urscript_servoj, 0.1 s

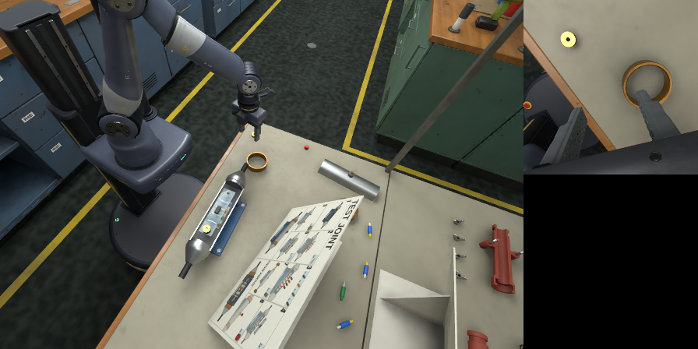R joints -38 24 101 0 52 136, 370 242 113, 4 3 -100, 99 -13 4, 58. Torso joints 455. Base. Camera 680 -304 785, -23 51 -83, 86 51 8
servoj([-0.6643, 0.4258, 1.7579, -0.0072, 0.9069, 2.3657])
rq_move(121)
set_torso([0.455])
set_base([0.000, 0.000, 0.0000])

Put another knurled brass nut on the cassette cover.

servoj([-0.7648, 0.5255, 1.6967, -0.0015, 0.8826, 2.3231])
set_base([0.000, 0.000, -0.0002])
